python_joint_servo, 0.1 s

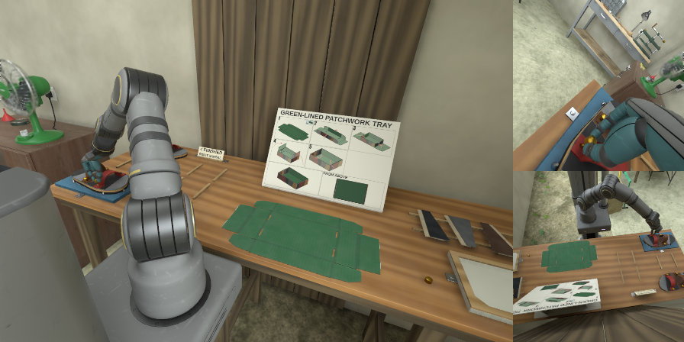R joints -39 41 24 84 12 26 -45, 308 497 61, 0 0 -100, 1 100 0, 3, tips 13 29 104, 13 51 105, 6 38 53. Torso joints 509. Base. Camera -203 -263 486, 84 31 -45, 36 -93 3
arm.servo_j([-0.686, 0.719, 0.416, 1.475, 0.205, 0.459, -0.788])
arm.gripper.move(0.003)
arm.move_thumb(0.013, 0.029, 0.104)
arm.move_index(0.013, 0.051, 0.105)
arm.move_middle(0.006, 0.038, 0.053)
torso.move(0.509)
base.move(0.000, 0.000, 0.000)

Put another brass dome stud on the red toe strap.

arm.servo_j([-0.683, 0.729, 0.418, 1.481, 0.205, 0.445, -0.795])
arm.gripper.move(0.000)
arm.move_thumb(0.014, 0.040, 0.100)
arm.move_index(0.015, 0.039, 0.101)
